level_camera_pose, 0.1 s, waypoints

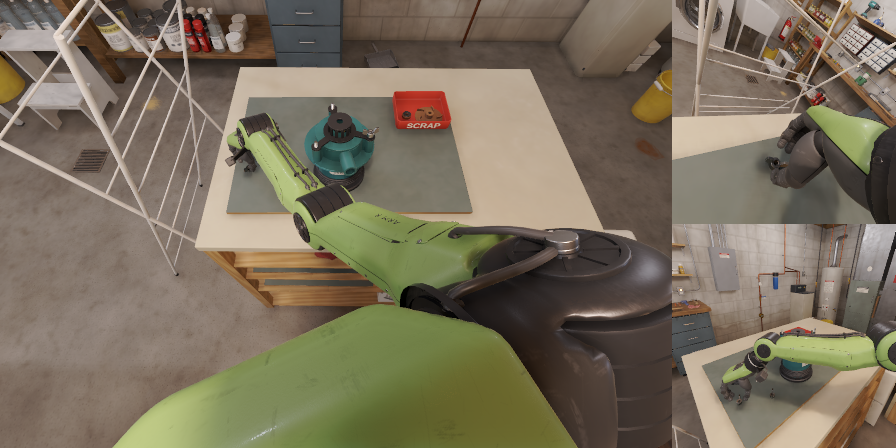R -257 652 530, -2 100 2, -68 -3 74, 33, tips 15 22 124, 23 70 125, 7 70 126, -10 40 66. Base. Head -24 63. Camera 694, 0 89 45, 100 0 0
R436663383498600502432497574033t500500500i500500500m500500500r500500500 B500500500 E500500

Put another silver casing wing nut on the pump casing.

R436666383498600503432497573021t500505500i500494500m500493500 E503499
